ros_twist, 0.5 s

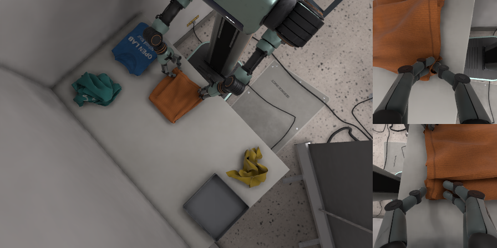R 257 -77 26, 2 55 -84, 100 0 3, 32, tips 0 -25 145, 12 24 147, -12 24 146. L 246 95 20, 27 -47 -84, -95 0 -31, 1, tips 0 4 147, 12 -8 149, -12 -19 147. Base. Camera 534 230 1322, -8 -7 -99, -65 76 0

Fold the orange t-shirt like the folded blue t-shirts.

right_twist: {linear: {x: 0.001, y: 0.000, z: 0.000}, angular: {x: 0.00, y: 0.00, z: 0.00}}
right_gripper: {position: 0.024}
right_thumb: {thumb_x: 0.000, thumb_y: 0.008, thumb_z: 0.000}
right_index: {index_x: 0.000, index_y: -0.009, index_z: -0.001}
right_middle: {middle_x: 0.000, middle_y: -0.008, middle_z: -0.002}
left_twist: {linear: {x: 0.000, y: 0.000, z: 0.000}, angular: {x: 0.00, y: 0.00, z: 0.00}}
left_gripper: {position: 0.000}
left_thumb: {thumb_x: 0.000, thumb_y: -0.035, thumb_z: -0.026}
left_index: {index_x: 0.000, index_y: 0.032, index_z: -0.019}
left_middle: {middle_x: 0.000, middle_y: 0.029, middle_z: -0.014}
cmd_vel: {linear: {x: 0.001, y: 0.000}, angular: {z: 0.000}}
